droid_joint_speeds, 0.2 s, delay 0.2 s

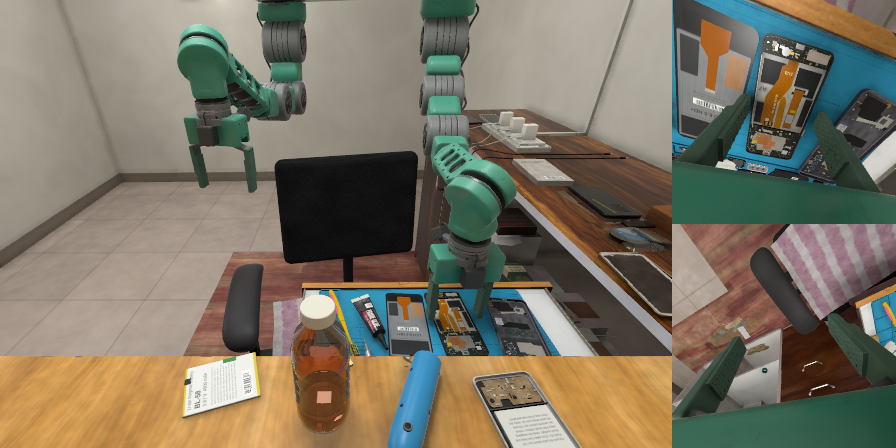R joints -6 6 76 35 108 162 114, 530 -180 961, 0 0 -100, 0 100 0, 104. L joints 6 35 17 46 138 122 149, 619 302 782, 0 0 -100, -29 96 0, 78. Torso joints 225. Base. Camera 1131 215 1243, -84 -22 -49, -25 97 -2

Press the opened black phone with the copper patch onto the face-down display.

[0.00, 0.00, 0.00, 0.00, 0.00, 0.00, 0.00, 0.00, 0.02, 0.01, -0.01, -0.01, 0.01, -0.02, -0.01, 0.25, 0.000, 0.000, 0.000, 0.00]
